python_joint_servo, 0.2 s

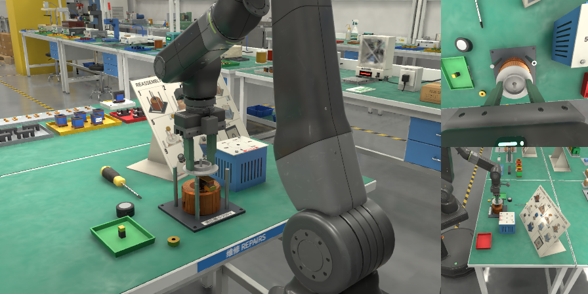R joints 37 24 94 0 62 -1, 364 -307 124, 0 0 -100, -58 -82 0, 49. Torso joints 347. Base. Camera 86 553 469, 25 -91 -32, -96 -26 1
arm.servo_j([0.637, 0.424, 1.633, -0.001, 1.085, -0.020])
arm.gripper.move(0.049)
torso.move(0.347)
base.move(0.000, 0.000, 0.000)

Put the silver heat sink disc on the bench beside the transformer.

arm.servo_j([0.638, 0.390, 1.596, -0.001, 1.157, -0.021])
arm.gripper.move(0.039)
